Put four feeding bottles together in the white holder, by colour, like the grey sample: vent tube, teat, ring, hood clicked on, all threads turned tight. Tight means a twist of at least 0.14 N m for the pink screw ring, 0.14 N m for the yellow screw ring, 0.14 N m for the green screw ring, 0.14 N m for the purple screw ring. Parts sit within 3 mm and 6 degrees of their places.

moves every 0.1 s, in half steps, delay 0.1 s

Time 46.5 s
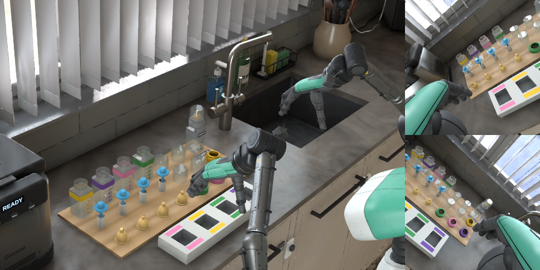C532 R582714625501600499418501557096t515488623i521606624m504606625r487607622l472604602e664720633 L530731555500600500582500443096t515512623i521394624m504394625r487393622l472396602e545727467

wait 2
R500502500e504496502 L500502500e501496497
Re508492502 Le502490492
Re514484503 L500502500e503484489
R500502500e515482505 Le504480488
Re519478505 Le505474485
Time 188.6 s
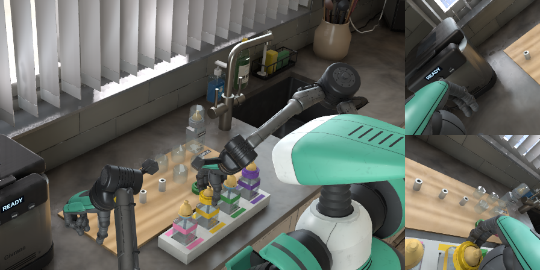C532 R525760597500600499468501595040t514518624i524574625m506574625r490543556l478542551e598689624 L461734522500600500577500437034t515478624i523429625m506429625r490460566l478461559e498724433

R498506501500614500500e427484439
R500506500500616500500e438490444
R500506500500616500500
R498506501499616498500
R498506501497614499500e466526490
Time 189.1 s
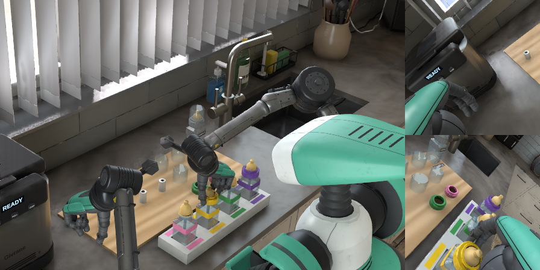C532 R525760597499600500563500577040t513518624i524574625m506574625r490543556l478542551e581687612 L461734522500600500577500437034t515478624i523429625m506429625r490460566l478461559e498724433

R498506501498614501500t505526494
R498506501498614501500
R499506503498616501500
R499506503498616501500
R499506503498616501500
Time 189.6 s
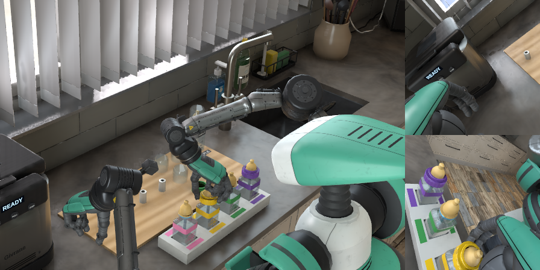C532 R525760597499600500599501487040t514518624i524574625m506573625r490543556l478542551e577693613 L461734522500600500577500437034t515478624i523429625m506429625r490460566l478461559e498724433

R499506503498616501500
R499506503498616501500
R500508504498616501500e579504552
R502506503498614501500e592504551
R502506503498614501500e601506546
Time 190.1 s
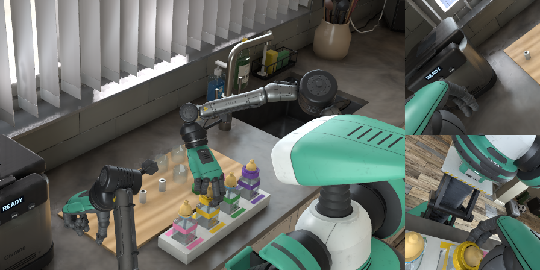C532 R524761597500600501541501409040t515518624i524574625m506573625r490543556l478542551e591694624 L461734522500600500577500437034t515478624i523429625m506429625r490460566l478461559e498724433

R502508503499616503500e603508538
R502506503499616503500t504524494i498488498m500489497e605502525
R502506503498616501500t502511498i499494499m500495499e594496512
R501506502498614501500t500499500i501500500m500500501
R502506499498582501500i500501500m500501500
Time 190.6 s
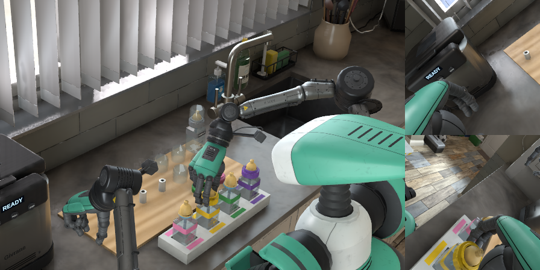C532 R524761597500600501444500417041t515518624i524575625m506574625r490543556l478542551e616694632 L461734522500600500577500437034t515478624i523429625m506429625r490460566l478461559e498724433

R502506499501538502500t499498500i500501500m500501500
R500504500500510500500t500498500i499502500m500502499
Rt500497500i500504500m500503500
Rt501496500i500505500m500505500r500500503l500498504
R500498500500498500500t501498500i500503500r500499504l500499503
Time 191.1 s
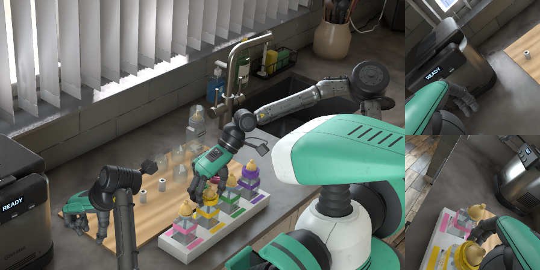C532 R525762597500600500418500443047t514514624i524577625m507577625r490543556l478542551e622688628 L460734523500600500577500437034t515478624i523429625m506429625r490460566l478461559e498724433

R500498500502470499500m500502500r500498507l501498506
R500500500502428499500t500501500r500499504l500500503
R500502500500400500500r500500504l500500503
R498502501499394498500r500500502l500500502
R500500500499392498500r500500502
